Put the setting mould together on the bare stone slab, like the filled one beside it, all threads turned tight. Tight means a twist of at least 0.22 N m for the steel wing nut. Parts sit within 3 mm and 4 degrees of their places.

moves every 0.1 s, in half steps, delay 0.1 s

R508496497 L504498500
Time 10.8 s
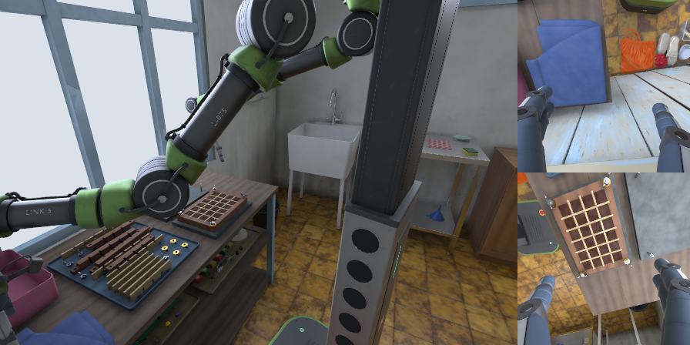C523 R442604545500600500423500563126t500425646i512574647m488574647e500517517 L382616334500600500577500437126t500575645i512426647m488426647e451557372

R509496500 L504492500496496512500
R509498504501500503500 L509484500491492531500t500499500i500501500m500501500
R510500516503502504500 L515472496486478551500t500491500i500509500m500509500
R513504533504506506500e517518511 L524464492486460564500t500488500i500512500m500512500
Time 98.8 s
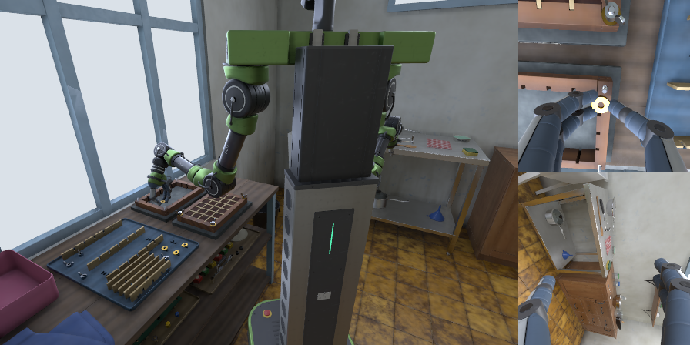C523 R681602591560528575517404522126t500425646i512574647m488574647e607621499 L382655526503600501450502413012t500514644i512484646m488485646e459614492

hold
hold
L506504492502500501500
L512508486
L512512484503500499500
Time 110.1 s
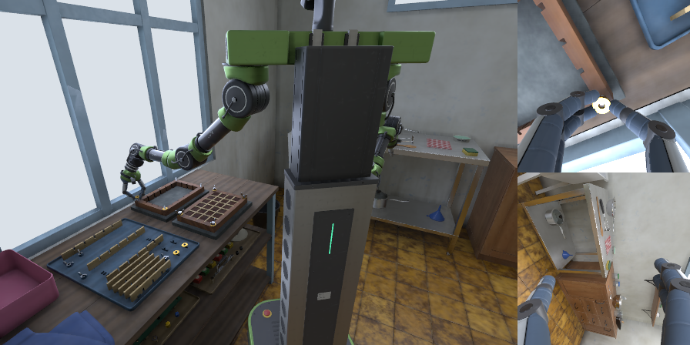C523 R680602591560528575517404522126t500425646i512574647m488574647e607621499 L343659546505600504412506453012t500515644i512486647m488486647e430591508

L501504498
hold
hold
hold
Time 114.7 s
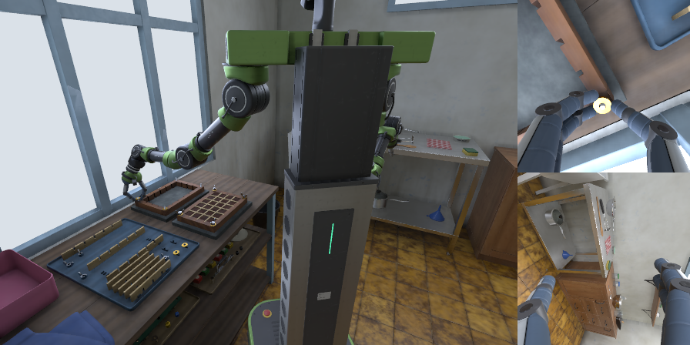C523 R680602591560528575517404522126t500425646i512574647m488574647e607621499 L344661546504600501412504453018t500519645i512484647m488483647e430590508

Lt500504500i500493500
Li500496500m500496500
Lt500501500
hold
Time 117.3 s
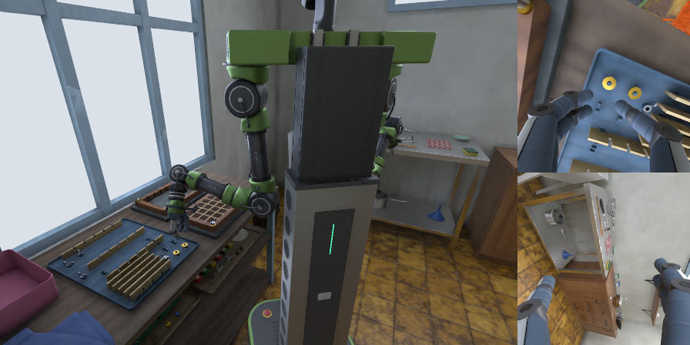C523 R681602591560528575518404522126t500425646i512574647m488574647e607621499 L421662470500600500488500401028t500523645i512478647m488478647e506620467

hold
hold
hold
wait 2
L498502499
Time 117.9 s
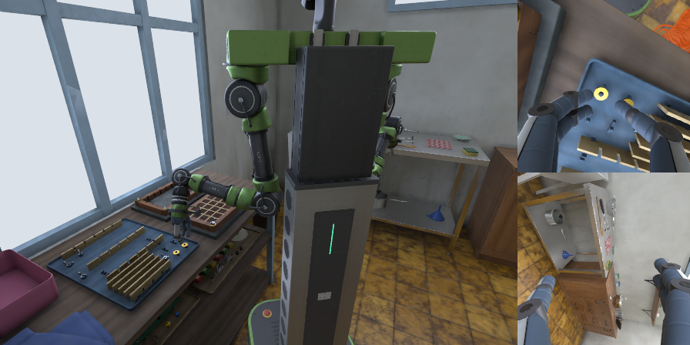C523 R681602591560528575518404522126t500425646i512574647m488574647e607621499 L422663469500600500490500401028t500523645i512478647m488478647e507620467

L496502498
hold
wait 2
L500506500
L500514500
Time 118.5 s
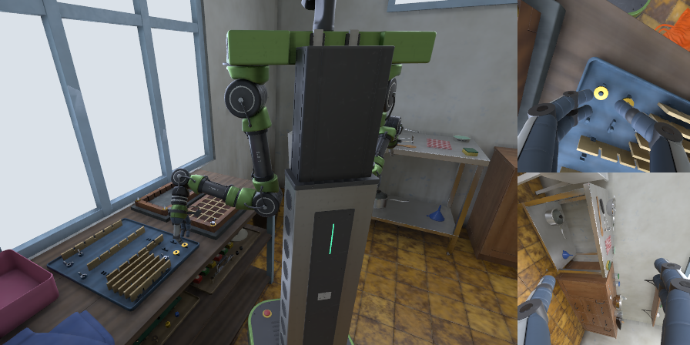C523 R681602591560528575518404522126t500425646i512574647m488574647e607621499 L422663469500600500490500401028t500523645i512478647m488478647e507620467

L500526500
L501534498
L501540498
L501540498
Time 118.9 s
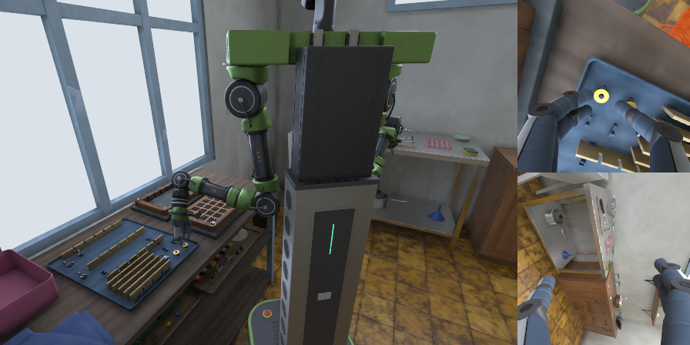C523 R681602591560528575518404522126t500425646i512574647m488574647e607621499 L422668469500600500490500401028t500523645i512478647m488478647e508620467

L499530497
L499520497
hold
hold
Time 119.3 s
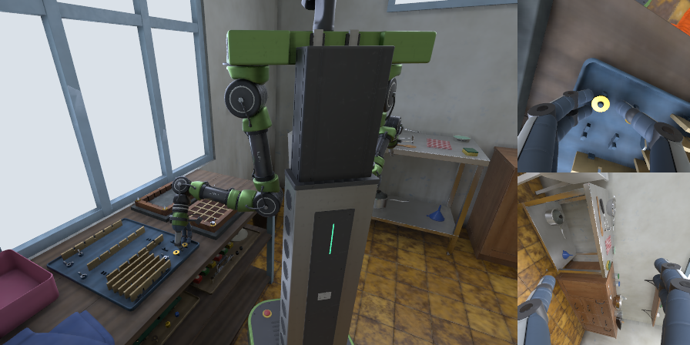C523 R681602591560528575518404522126t500425646i512574647m488574647e607621499 L422672469500600500490500401028t500523645i512478647m488478647e508620467

hold
Lt500496500i500505500m500505500
hold
Li500505500m500505500
Lt500496500i500505500m500505500
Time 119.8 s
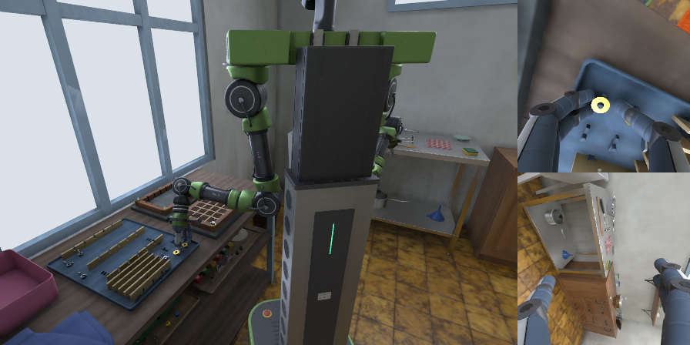C523 R681602591560528575518404522126t500425646i512574647m488574647e607621499 L422673469500600500490500401022t500520645i512481647m488481647e508620467

Lt500496501i500505500m500500499
Li500505500m500500499
Lt500496501i500501500m500499500
Lt500494499
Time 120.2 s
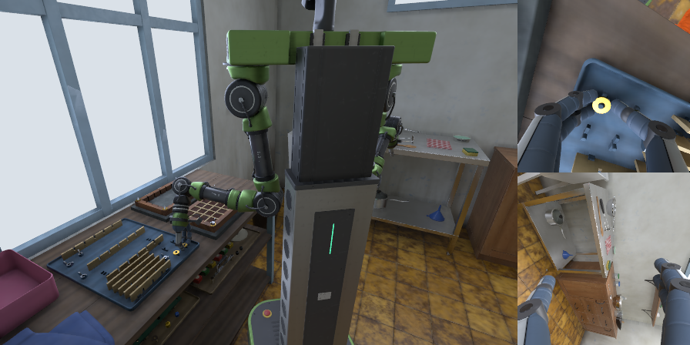C523 R681602591560528575518404522126t500425646i512574647m488574647e607621499 L422672469500600500490500401017t500517646i512484647m488481646e508620467

Lt500496499i500504499m500501500
Lt500492496i500510497m500507498
L500502500t500488494i500514495m500511496
Lt500487494i500515494m500512496
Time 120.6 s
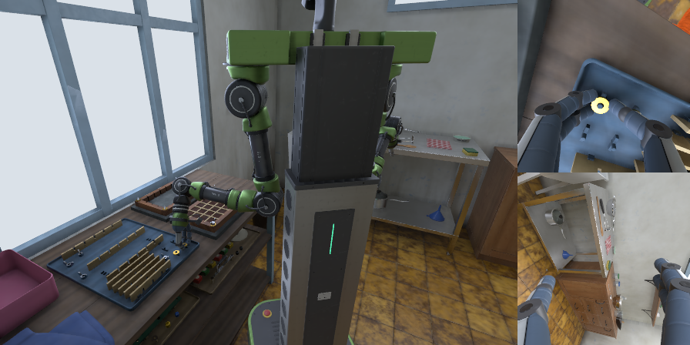C523 R681602591560528575518404522126t500425646i512574647m488574647e607621499 L422672469500600500490500401014t500514645i512484647m488481647e508620467

L499500497i500515494m500512496
L499494497
L499488497t500492497i500510497m500507498
L498484499
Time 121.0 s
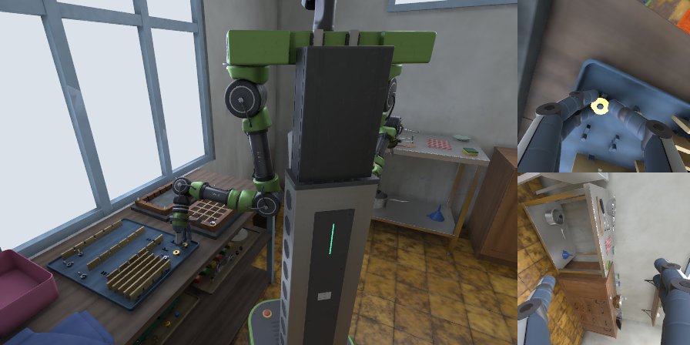C523 R681602591560528575518404522126t500425646i512574647m488574647e607621499 L422672469500600500490500401012t500513645i512485647m488483646e508620467

L500488500
L500492500i500511496
hold
hold
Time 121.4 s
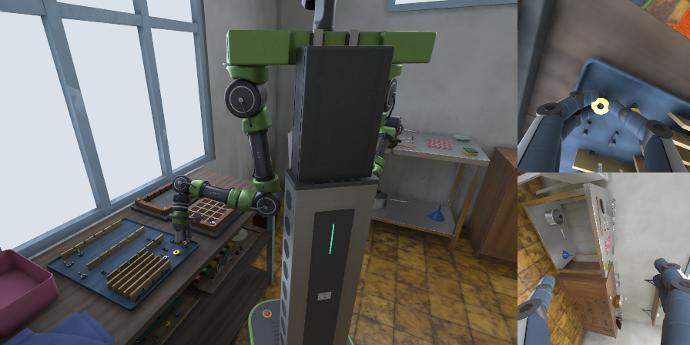C523 R681602591560528575518404522126t500425646i512574647m488574647e607621499 L422670469500600500490500401013t500514645i512485647m488482646e508620467

hold
L500490500
L500476504
L498448521500504504500
L497424543504510511500
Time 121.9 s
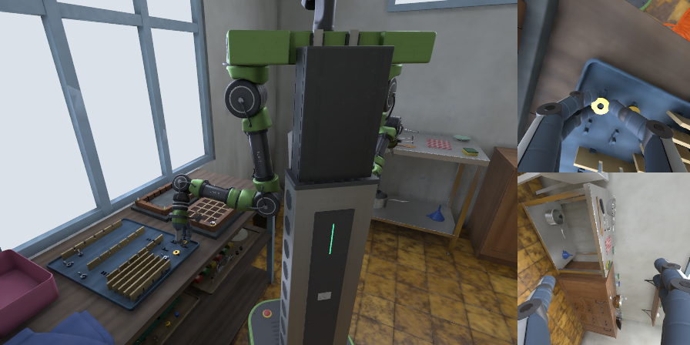C523 R681602591560528575518404522126t500425646i512574647m488574647e607621499 L422668469500600500490500401013t500514645i512485647m488482646e507620467

L497408579507518517500
L497410610511524519500m500508498
L496432640514530518500t500489496i500512495m500509497
L493458659514536516500t500488495i500514495m500510496
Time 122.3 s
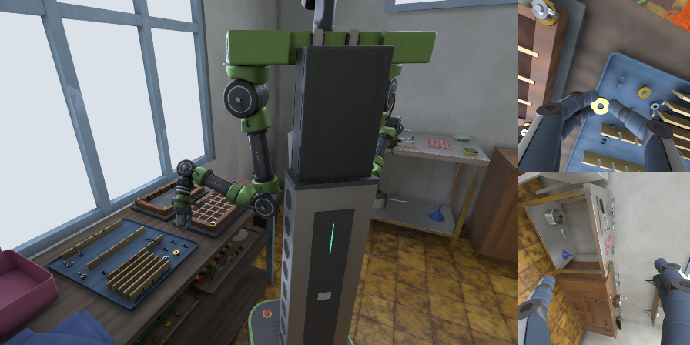C523 R681602591560528575518404522126t500425646i512574647m488574647e607621499 L421654483490599504479502402013t500514645i512485647m488483646e505620464

L491480672514538512500t500487495m500511496
L491494676513540506500
L490498678510540503500
L490500678506540501500
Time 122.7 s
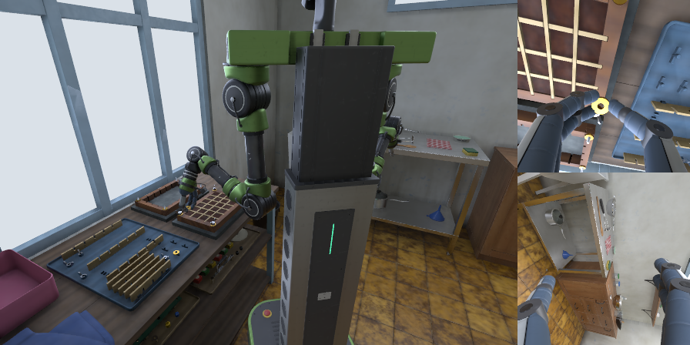C523 R681602591560528575518404522126t500425646i512574647m488574647e607621499 L419650511486598513459506409012t500514645i512486647m488483646e494622467

L490500678502540496500
L490500680498538495500
L490500680493538492500
L490500680488538492500
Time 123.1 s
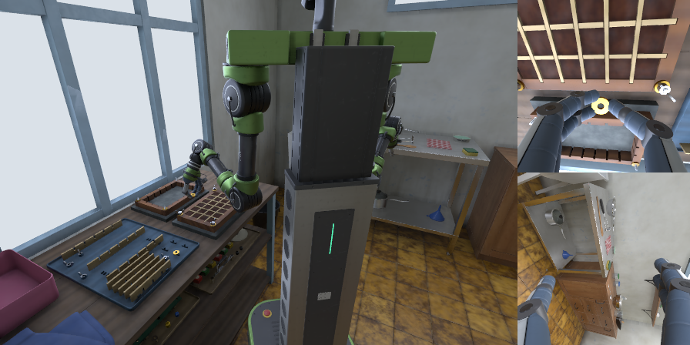C523 R681602591560528575518404522126t500425646i512574647m488574647e607621499 L418650541491598515440507420012t500514645i512486647m488483646e481621483

L489504677483540489500
L489508671481538488500
L489516653482534487500
L491522627485528490500
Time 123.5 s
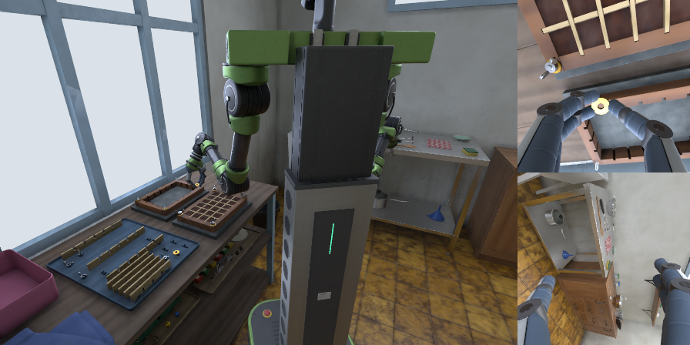C523 R681602591560528575518404522126t500425646i512574647m488574647e607621499 L416651570499600506424504435012t500514645i512486647m488483646e470613507

L494522589490520493500
L498516555497512496500
L498510526
Lt500489496i500512495m500508497
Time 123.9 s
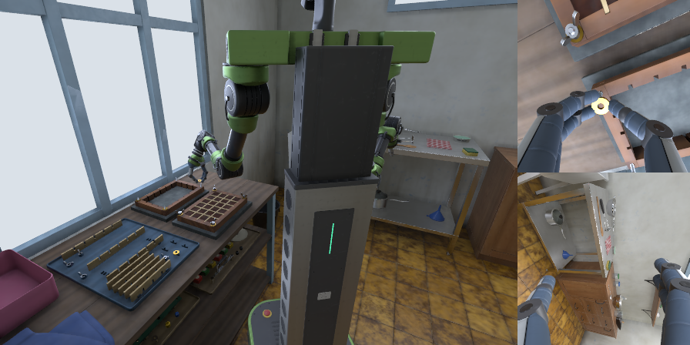C523 R681602591560528575518404522126t500425646i512574647m488574647e607621499 L415655585504600500418503443012t500514645i512486647m488483646e466606518

Lt500492497i500510496m500506498
hold
hold
L501502494
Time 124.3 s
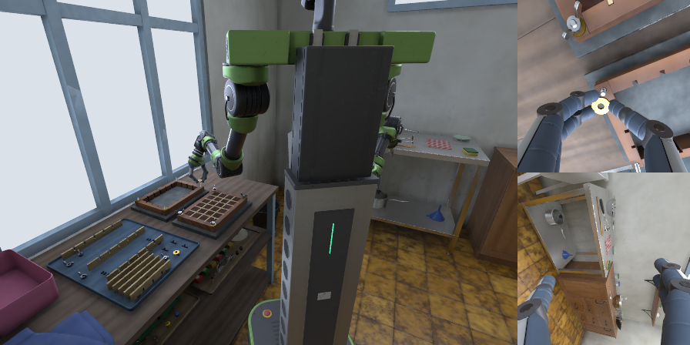C523 R681602591560528575518404522126t500425646i512574647m488574647e607621499 L415655586504600501417504444013t500514645i512486647m488483646e466606518

L504506488499500497500
L505512485
L506514487
L504514491
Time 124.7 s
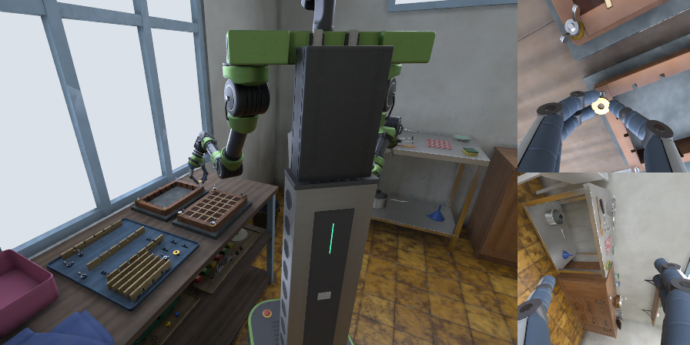C523 R681602591560528575518404522126t500425646i512574647m488574647e607621499 L416657584505600501417505444013t500514645i512486647m488483646e466607517

L503510495
L501508498
L501506498
L499506497
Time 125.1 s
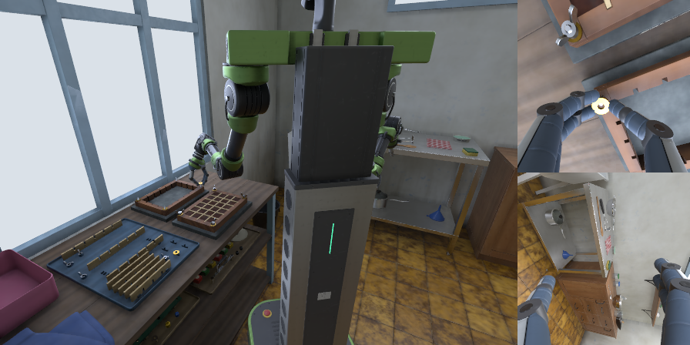C523 R681602591560528575518404522126t500425646i512574647m488574647e607621499 L416659584505600501417505444013t500514645i512486647m488483646e467607516

L499506497
hold
hold
hold
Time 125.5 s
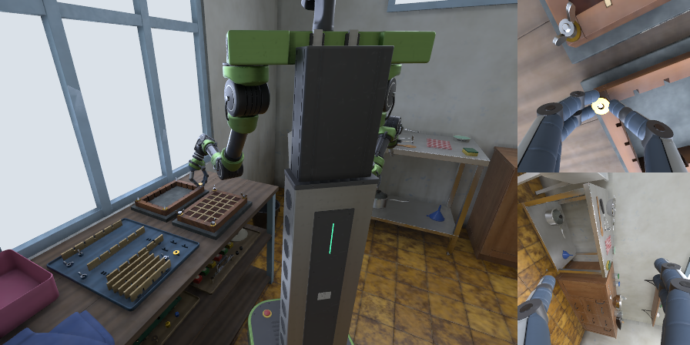C523 R681602591560528575518404522126t500425646i512574647m488574647e607621499 L416660584505600501417505444013t500514645i512486647m488483646e467607516

L501504498
L501508498t500493497i500508497m500505498
Lt500498499i500503499m500502499
Lt500501500i500499500m500499500
Lt500502500i500498500m500498500
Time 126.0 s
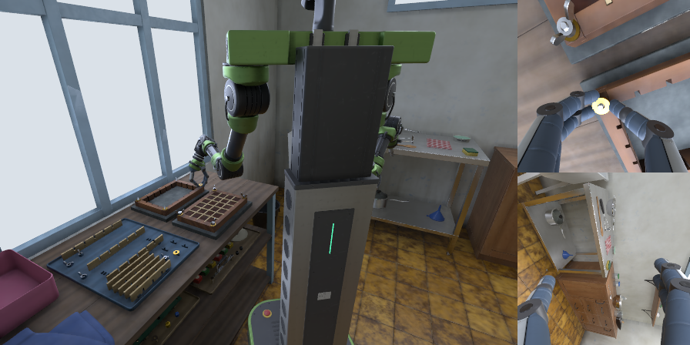C523 R681602591560528575518404522126t500425646i512574647m488574647e607621499 L416661584505600501417505444014t500515645i512485647m488482646e467607516

Lt500503500i500497500m500496500
Lt500504500i500496500m500496500
Lt500508500i500492499m500493500
Lt500509500i500494499m500496500
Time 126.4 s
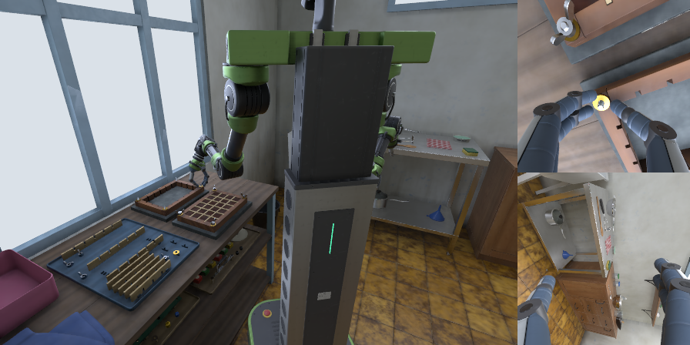C523 R681602591560528575518404522126t500425646i512574647m488574647e607621499 L416661584505600501417505444023t500519645i512481647m488478646e467607516

Lt500509500m500499500
Li500499500
Lt500504500
Lm500501501
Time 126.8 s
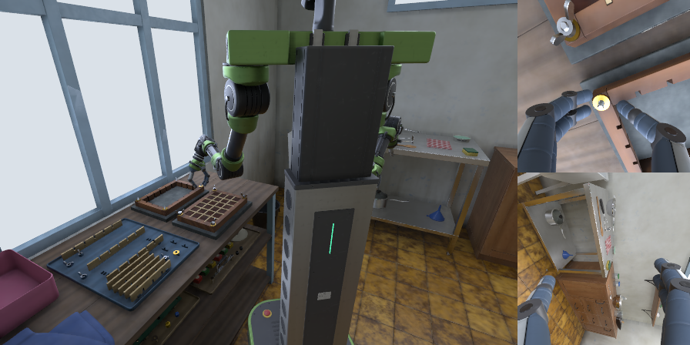C523 R681602591560528575518404522126t500425646i512574647m488574647e607621499 L416661584505600501417504444034t500528645i512477646m488477647e467607516

Lt500501501
Lt500499501
hold
Lt500498501
Lt500498500
L501494498t500497500
L500482496
L500462482500498500500t500497500
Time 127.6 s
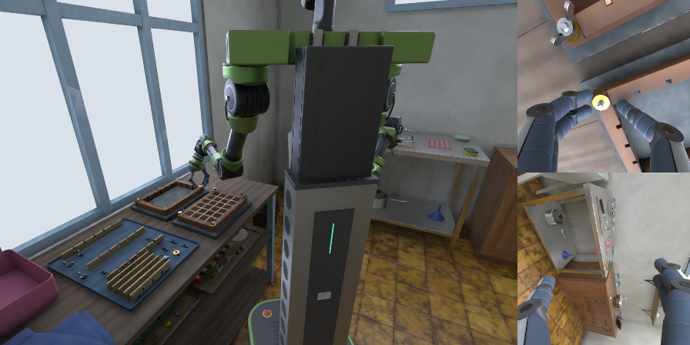C523 R681602591560528575518404522126t500425646i512574647m488574647e607621499 L416660584505600500417504444031t500525646i512477646m488477647e467607516

L500442460500492500500
L500440424505486504500
L500454386512478508500
L502474352515472510500
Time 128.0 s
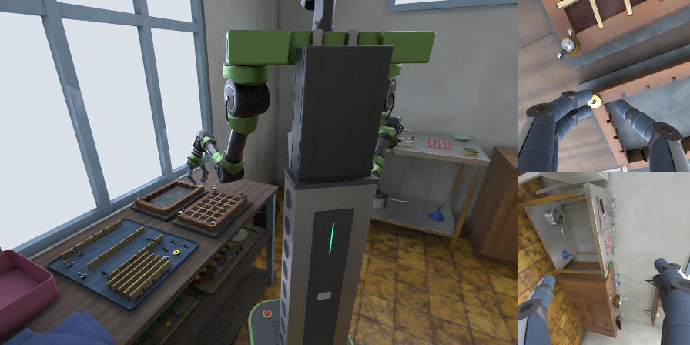C523 R681602591560528575518404522126t500425646i512574647m488574647e607621499 L416651574503600503421504439029t500523646i512477646m488477647e469612508

L502488327517466511500
L502496314514464512500
L502498309511462510500
L502498309505462507500
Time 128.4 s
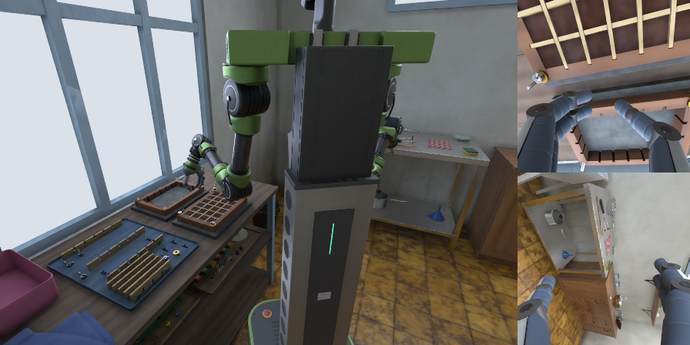C523 R681602591560528575518404522126t500425646i512574647m488574647e607621499 L416650545495599513435506425029t500523646i512477646m488477647e479620485

L501498309502462505500
L501500309498462504500
L501500309494462499500
L500504310491460496500
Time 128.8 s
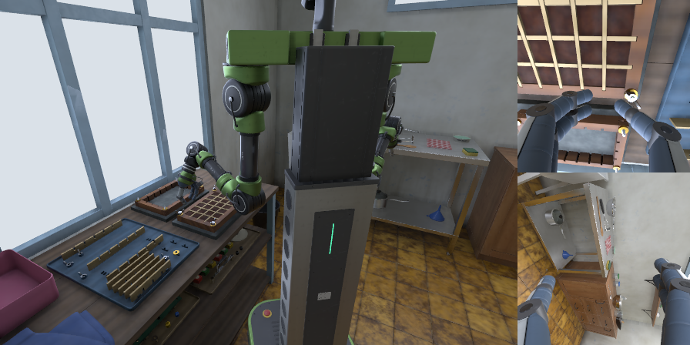C523 R681602591560528575518404522126t500425646i512574647m488574647e607621499 L416649513490599512452506412029t500523646i512477646m488477647e492622469

L500508310487460491500
L499520312486462487500
L498538314485462481500
L499552326488466483500
